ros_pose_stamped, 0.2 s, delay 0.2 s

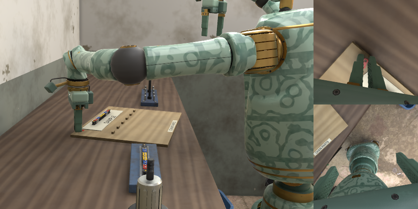R 394 -118 1172, 0 0 -100, 0 -100 0, 110. L 573 388 871, 0 0 -100, 83 -56 0, 10. Camera -229 1091 1205, 57 -79 -23, -81 -59 5
right_pose: {position: {x: 0.3942, y: -0.1182, z: 1.1715}, orientation: {x: -1.000, y: 0.000, z: 0.001, w: 0.000}}
right_gripper: {position: 0.1100}
left_pose: {position: {x: 0.5730, y: 0.3884, z: 0.8711}, orientation: {x: -0.882, y: -0.471, z: -0.002, w: 0.001}}
left_gripper: {position: 0.0097}

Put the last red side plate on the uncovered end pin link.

right_pose: {position: {x: 0.3944, y: -0.1180, z: 1.1715}, orientation: {x: -1.000, y: 0.000, z: 0.001, w: 0.000}}
left_pose: {position: {x: 0.5715, y: 0.3870, z: 0.8707}, orientation: {x: -0.880, y: -0.470, z: -0.065, w: 0.032}}
left_gripper: {position: 0.0058}
